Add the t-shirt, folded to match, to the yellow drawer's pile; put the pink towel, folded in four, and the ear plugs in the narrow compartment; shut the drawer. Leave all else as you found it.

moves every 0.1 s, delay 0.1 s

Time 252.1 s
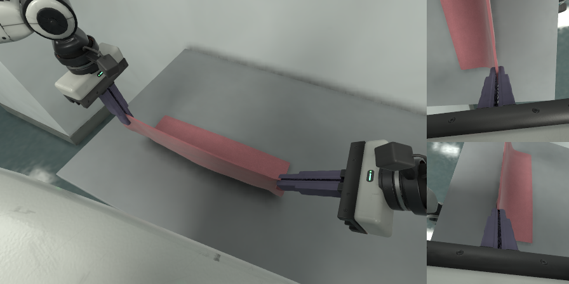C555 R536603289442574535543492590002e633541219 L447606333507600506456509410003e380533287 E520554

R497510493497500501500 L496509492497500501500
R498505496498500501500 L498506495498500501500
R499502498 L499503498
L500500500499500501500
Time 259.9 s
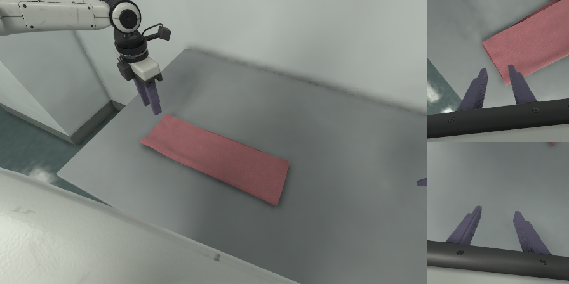C555 R613603278499599514499486599066e635533195 L456618359500600500574500433043e403530309 E520554

R531494479499493490500 L497499497500485500500
R527494482500494492500 L497499497500486500500
R522495486500495493500 L499498498500489500500
R515497490500497495500 L499499498500493500500
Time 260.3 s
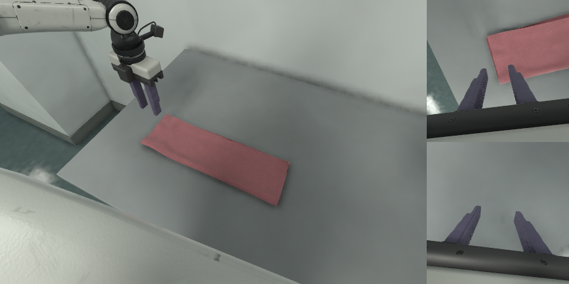C555 R626600269511598514486487598069e634535186 L454618358500600500587500451043e402530308 E520554

R508499495500498497500 L499500499500496500500
R504499498
R502500499
hold
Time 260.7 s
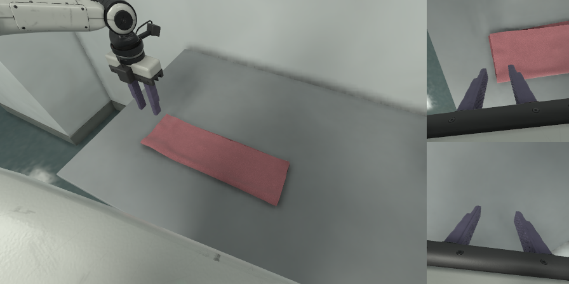C555 R629600267515598515483488598069e633535183 L454618357500600501590500456043e402530307 E520554

hold
hold
L500501500
L500502500
L500505501499499499500
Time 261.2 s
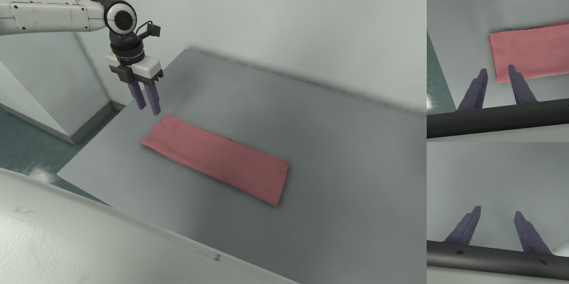C555 R629600267515598515483488598069e633535183 L454618357500600500590500456043e402530307 E520554

L501509501499499498500
L501514501499500497500
L501519502498501496500
L501522503498500495500
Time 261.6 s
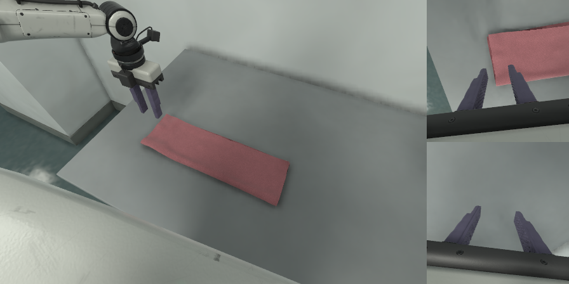C555 R629600267515598515483488598069e633535184 L454624358504600498590495456043e402533308 E520554

L502524502498500495500e504510503
L501524502498500496500e505508503
L501522502498500496500
L501518501
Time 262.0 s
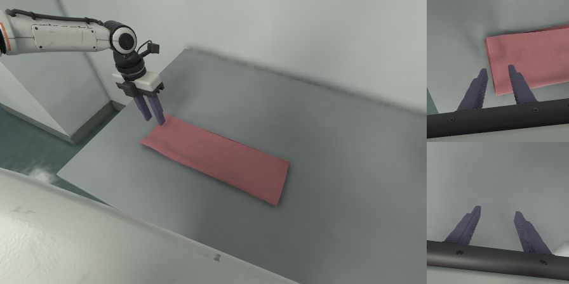C555 R629600267515598515483488598069e633535183 L455634359511599494589488457043e404537309 E520554

L501515501500500498500
L500512500
L500510500
L500509500
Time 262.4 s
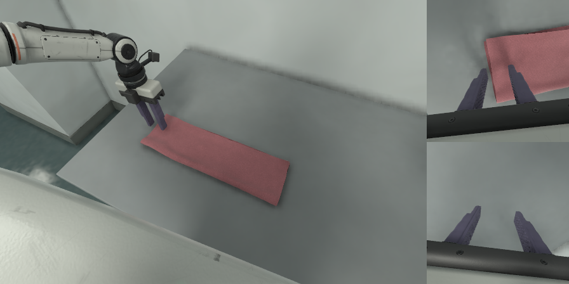C555 R629600267515598515483488598069e633535183 L455640359513599494589486457043e405540310 E520554

L500508500
L500506501
L500504500
hold
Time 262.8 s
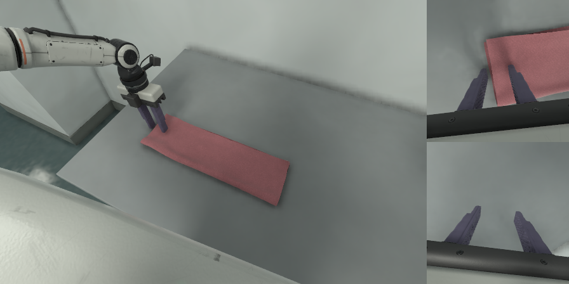C555 R629600267515598515483488598069e633535183 L455642359513599494589486457043e406541310 E520554

hold
hold
L500502500500500500497
L500502500500500500492
L501502499499500499500
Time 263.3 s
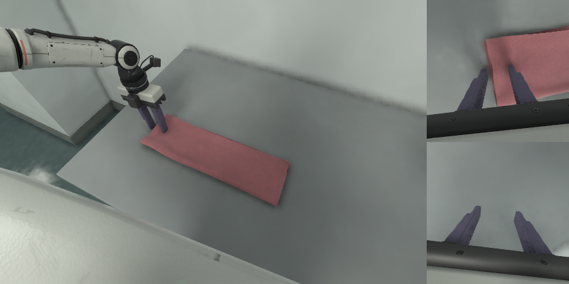C555 R629600267515598515483488598069e633535184 L455643359513599494589486457035e406542310 E520554

L502502499499500498495
L502501499499500498500
L502501499499500498496
L503501499499500498500
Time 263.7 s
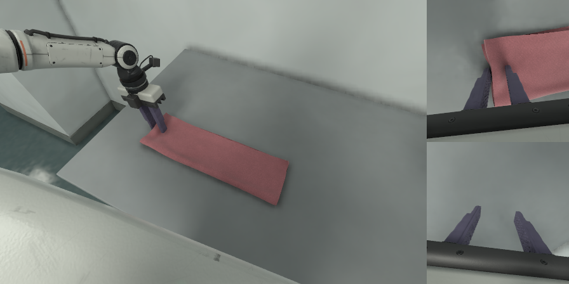C555 R629600267515598515483488598069e633535184 L456643359516598493589483457026e405542310 E520554

L502501499499500498495
L502501498499500498500
L502501499499500498496
L503501499499500498500
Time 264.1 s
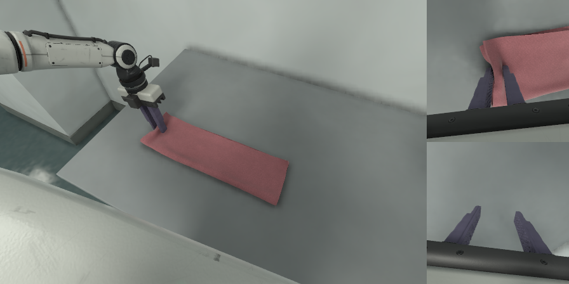C555 R629600267515598515483488598069e633535184 L457643358519598491588479457018e405543310 E520554

L502501499499500498495
L502501498499500498500
L502501498499500498493
L503501499499500498500
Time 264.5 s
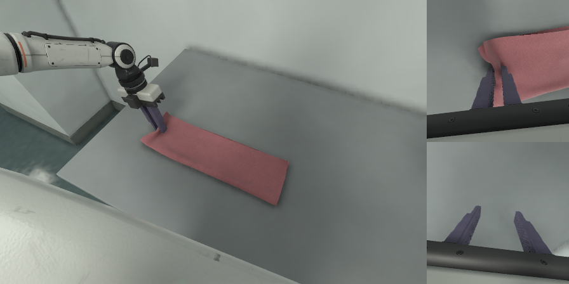C555 R629600267515598515483488598069e633535184 L458643358522597490587476458012e405544309 E520554

L502501499
L502501499499500499500
L501501500499500499494
hold
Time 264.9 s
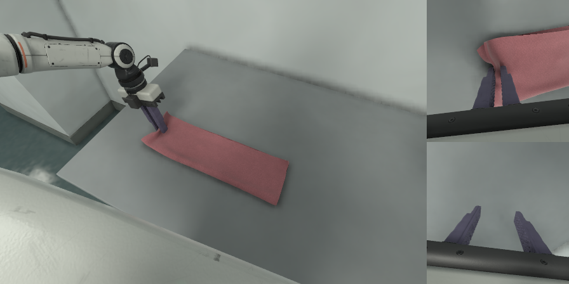C555 R629600267515598515483488598069e633535184 L459643357524596489587474458011e405544309 E520554

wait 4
L501500500
L501498499
L502494499
L503490499
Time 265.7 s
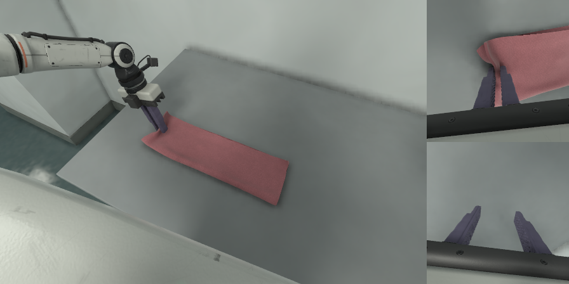C555 R629600267515598515483488598069e633535183 L459642357524596489587474458011e404544309 E520554

L505484498500500501500
L508479497e498487499
L510475495501500501500e498484500
L512474494501500501500
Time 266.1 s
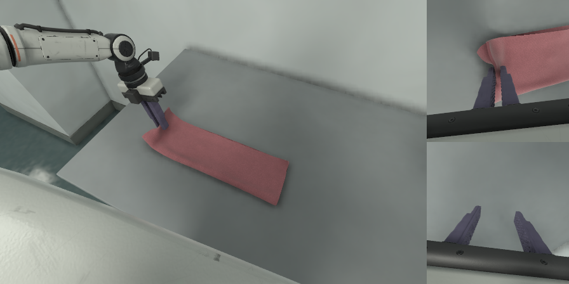C555 R629600267515598515483488598069e633535183 L462635356523597489587475458011e403539309 E520554

L513474493500500502500
L515474493500501503500
L516476492501501503500
L517477492502500504500
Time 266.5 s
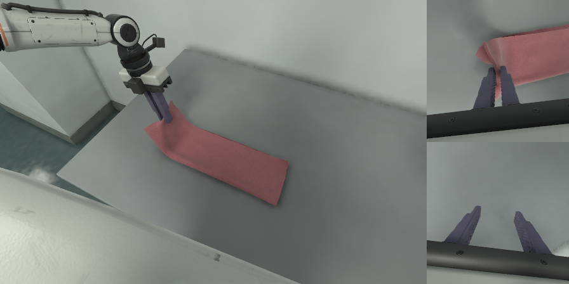C555 R629600267515598515483488598069e633535183 L468623353519598491588479457011e404534309 E520554

L518478491502500504500
L520480491502500504500
L521481490502500505500
L521482490502500505500e517486507
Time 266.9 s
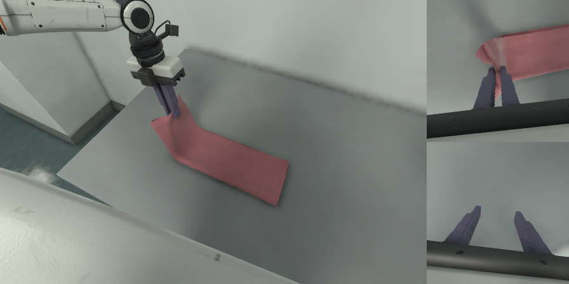C555 R629600267515598515483488598069e633535183 L476614349513599494589486457011e408529311 E520554

L522484489502500504500e517485506
L522486488502500505500
L524488488503500505500
L525490489504500505500
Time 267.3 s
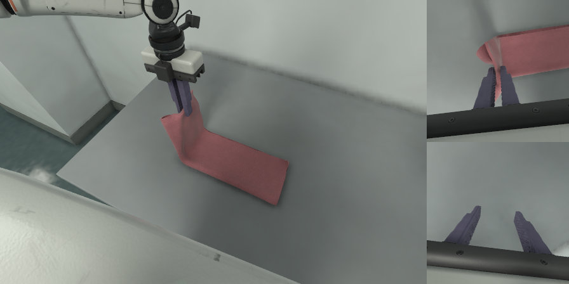C555 R629600267515598515483488598069e633535184 L486607344505600498590495457011e417523314 E520554

L525492488504500505500
L526493488504500504500
L526494487504500505500e531490505
L525496487504500505500e534490504
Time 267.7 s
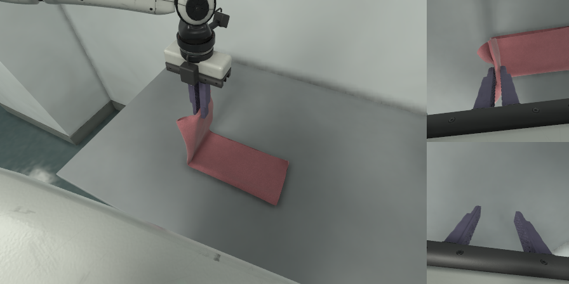C555 R629600267515598515483488598069e633535183 L497603339498600504590504457011e430519317 E520554

L525499487504500505500e533491502
L525502488504500505500
L526504488504500505500
L526506488504499505500
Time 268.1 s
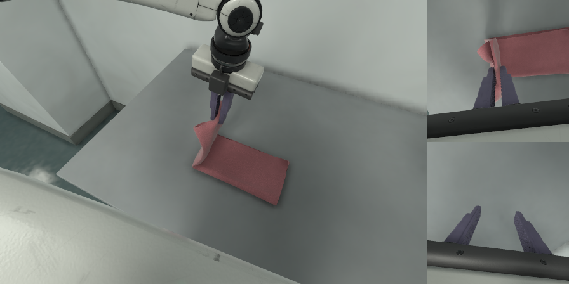C555 R629599267515598515483488598069e633535184 L508603333489599511589515457011e446516318 E520554

L525508488504499505500
L524510488504500504500
L524513488504500504500
L523514489504500505500e538507492
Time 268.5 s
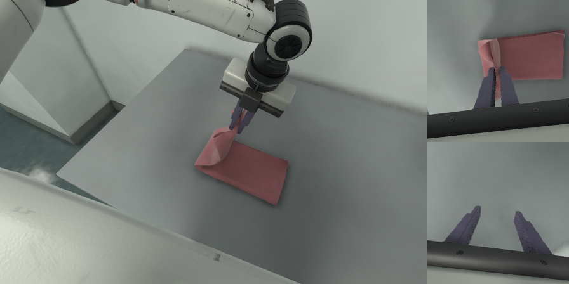C555 R629599267515598515483488598069e633535184 L519607328482597516588524459010e462518316 E520554

L522516490504500505500e538508490
L521517490503500504500e536510489
L519516490503500504500e530512489
L516514492503500503500
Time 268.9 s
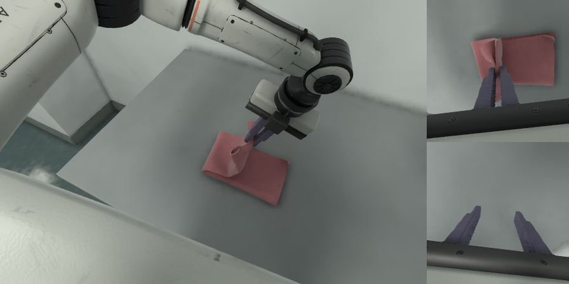C555 R629600267515598515483488598069e633535184 L529614323474594521586532461010e478523311 E520554

L513510494502500502500
L509507496501500502500
L505505498501500501500
L503503499
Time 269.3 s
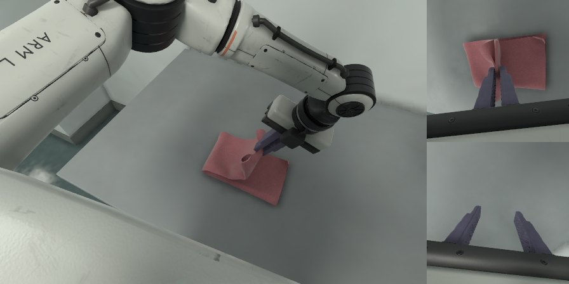C555 R629600267515598515483488598069e633535183 L534618321470593523585537462010e485527308 E520554

hold
hold
hold
hold
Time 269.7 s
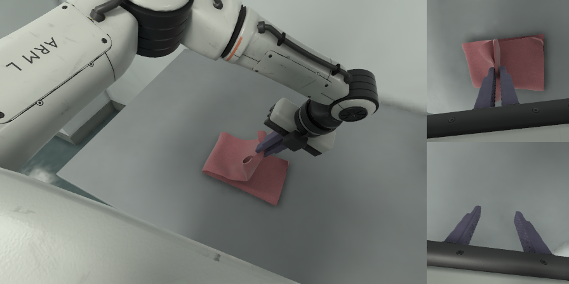C555 R629600267515598515483488598069e633535183 L534619321470593524585537462010e485527308 E520554

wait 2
Le496511504
Le494522506
Le493526505
Re500501500 L500500499e492533505
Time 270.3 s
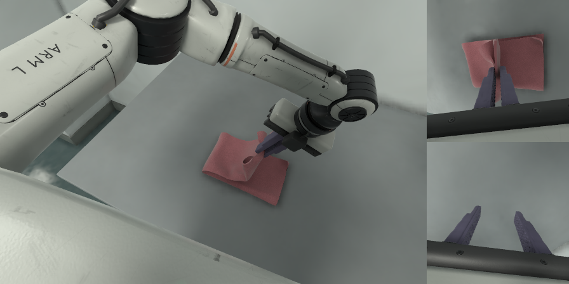C555 R629600267515598515483488598069e633535183 L534619321470593524585537462010e484531310 E520554

Le490543506
Le495525502
L501500501501500501500
L501504499501500501500
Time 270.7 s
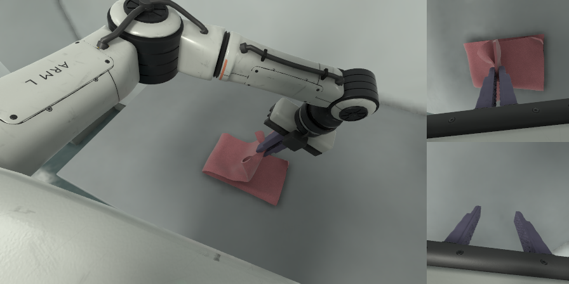C555 R629600267515598515483488598069e633535183 L534619321470593523585537462007e481543311 E520554

L503505499502501501500
L505507497503502501500
L507510496503502501500
L508512496504502501500
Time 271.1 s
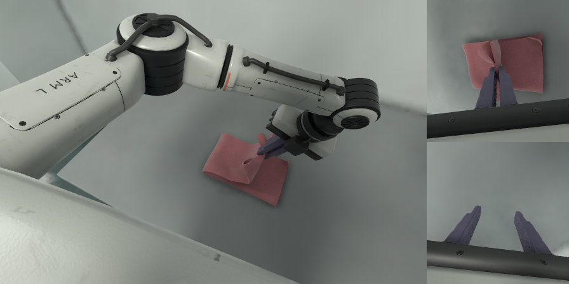C555 R629600267515598515483488598069e633535183 L536622320469591527584539462007e484544309 E520554

L509513495504503501500
L509513495503503501500
L509514496503502501500
L508514497
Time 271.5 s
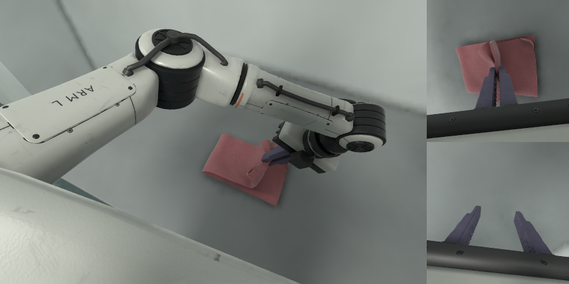C555 R629600267515598515483488598069e633535184 L540628318469589532582543461007e490548305 E520554

L506512497501501500500
L505512497501501500500
L505512498
L505511498
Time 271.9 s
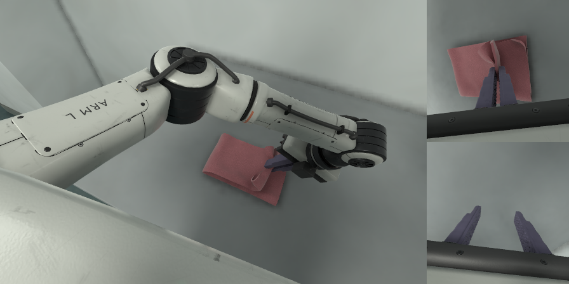C555 R629600267515598515483488598069e633535183 L542633317469588535581544461007e493552302 E520554

L504509498
L503507498
L502506498
hold
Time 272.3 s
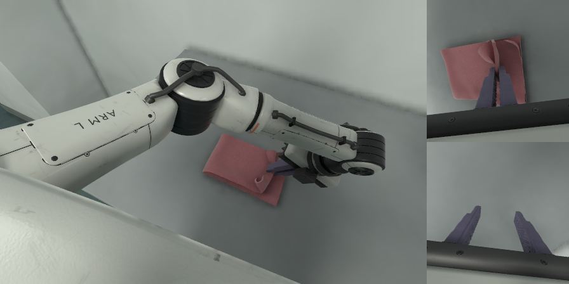C555 R629600267515598515483488598069e633535183 L544637316469588535581544461007e494554300 E520554

L501502500
hold
hold
L500500500
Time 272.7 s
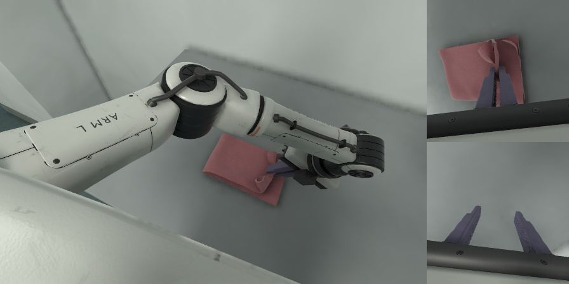C555 R629600267515598515483488598069e633535183 L544638316469588535581544461007e494554299 E520554

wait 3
L500500500499500500500
L500500499
L499501499499500499500
L499501498498500498500
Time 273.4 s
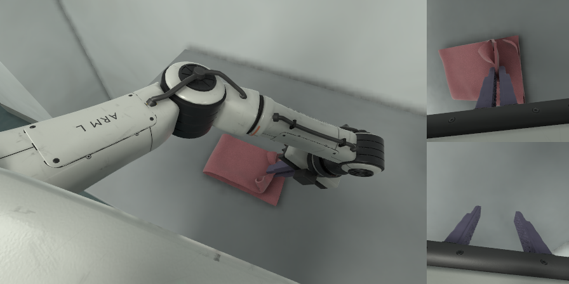C555 R629600267515598515483488598069e633535183 L544638315469589534581543461007e494554300 E520554

L499501498497499498500
L499501497
L499501497498500499500
L499500498498500499500
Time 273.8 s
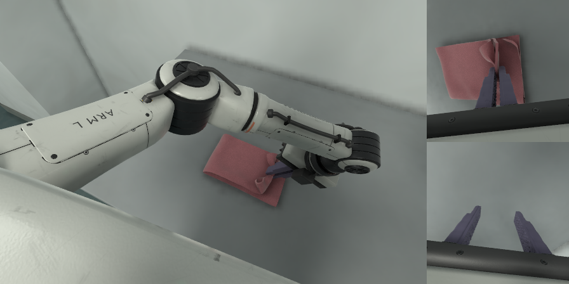C555 R629600267515598515483488598069e633535183 L544638314471591531582540460007e492554302 E520554

hold
L500501500
hold
hold
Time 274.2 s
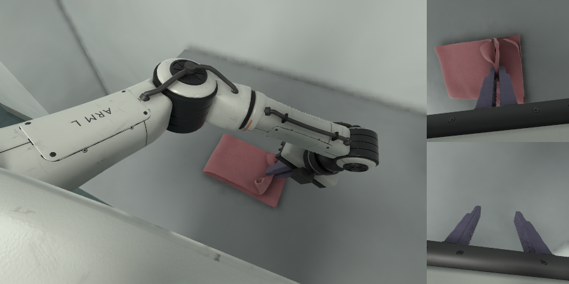C555 R629600267515598515483488598069e633535183 L543638314471591530583539460007e492554302 E520554

hold
L500500500500500500512
hold
hold
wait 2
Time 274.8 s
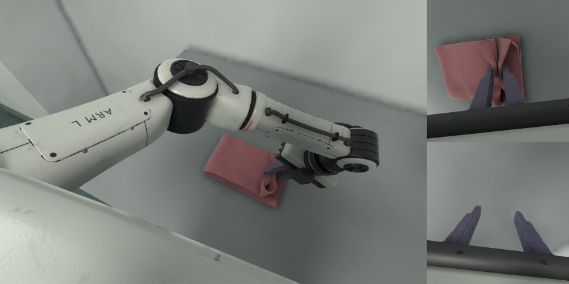C555 R629600267515598515483488598069e633535183 L543638314471591530583539460019e492554302 E520554

hold
hold
L501500499499499499500
L503501498498499498503
L506501497496500496506
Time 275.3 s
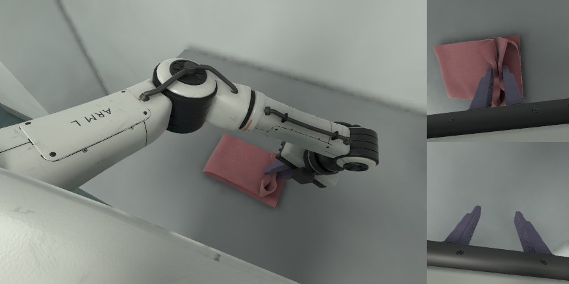C555 R629600267515598515483488598069e633535183 L544638314472592528584537460019e491554302 E520554

L508501496495500495500
L510501495494499494510
L511502495494499494500
L512501495494499494503
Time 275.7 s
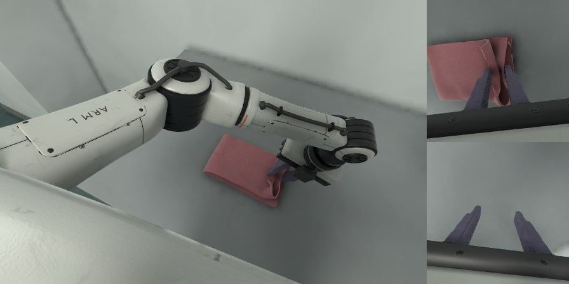C555 R629600267515598515483488598069e633535183 L548639312480596520587527458029e489555303 E520554

L512500494494499495500
L513500494495499495503
L513500494495500496500
L513499494496500497500
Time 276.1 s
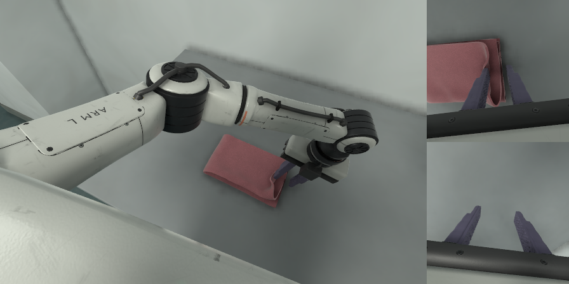C555 R629600267515598515483488598069e633535183 L554639309487598512589517457035e489556303 E520554

L513498494497499497500
L512496494497500498504
L510494495497500498500
L508490496497500498500
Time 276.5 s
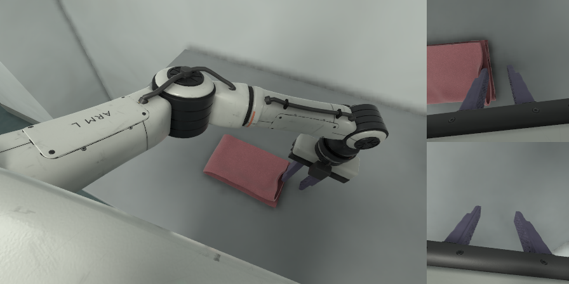C555 R629600267515598515483488598069e633535183 L559637307490599507589512457039e492556301 E520554

L504486498497500497500
L499483500498500497503
L493481504498500497500
L487480507498500497500
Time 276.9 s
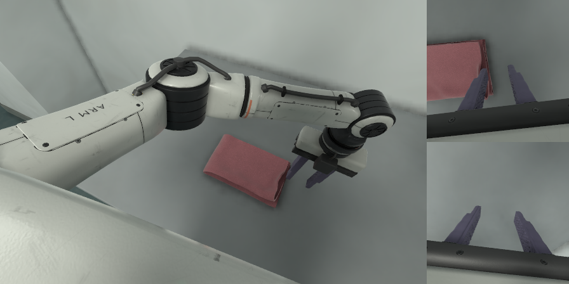C555 R629600267515598515483488598069e633535183 L559630307494600503590507456042e488554305 E520554

L483479508498500497500
L481479509498500497500
L479481510498500498500e474490516
L476484512499500499503e471489515
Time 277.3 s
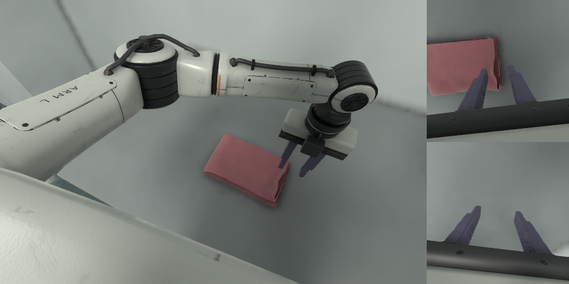C555 R629600267515598515483488598069e633535183 L550621311499600501590501456042e476550313 E520554

L473487513499500499500
L471489514499499500504
L469491514
L469492515
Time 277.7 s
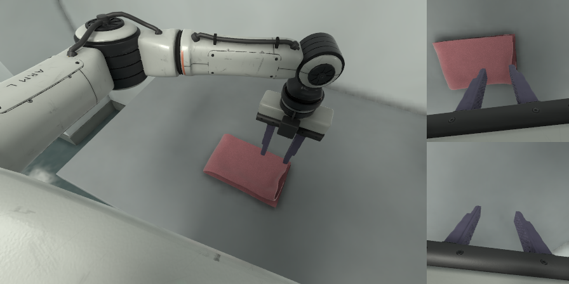C555 R629599267515598515483488598069e633535183 L538615317500600500590500457046e462547318 E520554

L470492515
L473492514
L478494511
L483496508
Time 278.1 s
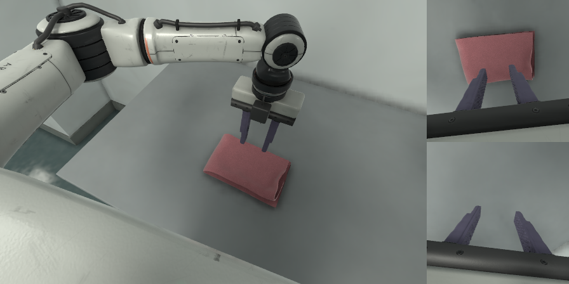C555 R629599267515598515483488598069e633535183 L526612323500600500590500457046e451546320 E520554

L490498504
L495499502
hold
hold
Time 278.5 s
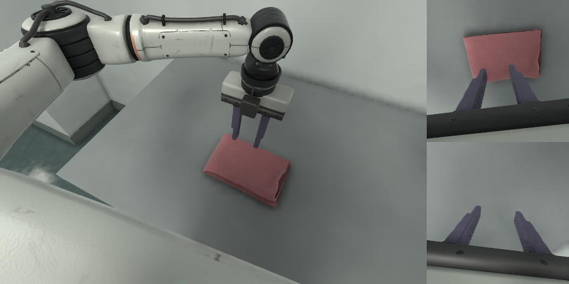C555 R629600267515598515483488598069e633535183 L523611324500600500590500457046e448545320 E520554

hold
L500500501
L499499501500500499503
L496498502499500498500
L492498504499500497500e487496501
L488496506498500496500e479498500
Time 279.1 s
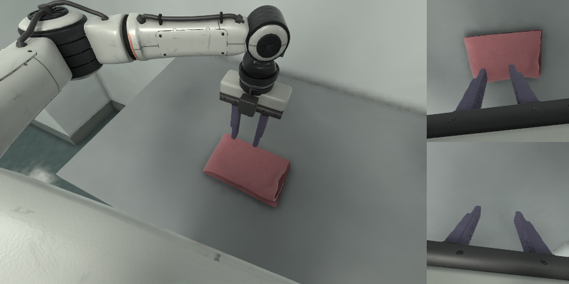C555 R629599267515598515483488598069e633535183 L522611325502600499590498457049e445545320 E520554

L485494508497500494500e474500499
L482494510496500493500
L480493511496500493503
L481492511497500493500
